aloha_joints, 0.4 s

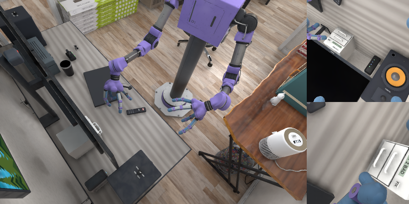R joints 34 4 70 43 -82 43, 825 -233 125, 57 24 -78, 78 -44 44, 147, tips 0 -151 153, 110 0 179, 0 16 178, 26 0 113. L joints 19 17 100 -151 92 112, 693 192 242, 53 -63 -57, -37 44 -82, 195, tips 0 110 179, 110 0 179, 0 -110 179, -110 0 179. Camera 1205 226 1209, -45 -19 -87, -54 83 10
[0.337, 0.304, 1.743, -2.639, 1.612, 1.951, 1.00, 0.000, 0.110, 0.179, 0.110, 0.000, 0.179, 0.000, -0.110, 0.179, -0.110, 0.000, 0.179, 0.601, 0.073, 1.215, 0.750, -1.423, 0.748, 0.75, 0.000, -0.151, 0.153, 0.110, 0.000, 0.179, 0.000, 0.016, 0.178, 0.026, 0.000, 0.113]

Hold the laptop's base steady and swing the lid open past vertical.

[0.337, 0.303, 1.742, -2.639, 1.613, 1.950, 1.00, 0.000, 0.110, 0.179, 0.110, 0.000, 0.179, 0.000, -0.110, 0.179, -0.110, 0.000, 0.179, 0.683, 0.178, 1.076, 0.770, -1.168, 0.325, 0.67, 0.000, -0.151, 0.153, 0.109, 0.000, 0.179, 0.000, 0.000, 0.170, 0.026, 0.000, 0.114]
